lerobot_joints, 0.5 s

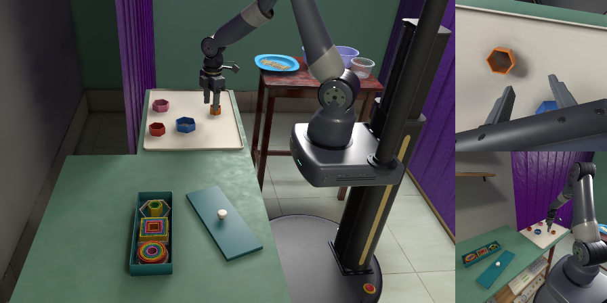R joints 33 40 92 0 48 -57, 432 -240 72, 0 0 -100, -40 92 0, 56. Torso joints 486. Base. Camera 581 1075 754, -14 -82 -56, -99 13 6
{"j1.pos": 33.0, "j2.pos": 39.7, "j3.pos": 91.7, "j4.pos": 0.3, "j5.pos": 48.5, "j6.pos": -56.5, "grip.pos": 51, "t1.pos": 486.2, "forward.pos": 0.0, "left.pos": 0.0, "turn_left.pos": 0.0}

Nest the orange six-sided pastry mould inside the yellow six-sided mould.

{"j1.pos": 40.1, "j2.pos": 42.8, "j3.pos": 89.1, "j4.pos": -0.4, "j5.pos": 47.6, "j6.pos": -65.1, "grip.pos": 51, "t1.pos": 486.2, "forward.pos": 0.1, "left.pos": -0.2, "turn_left.pos": 0.0}
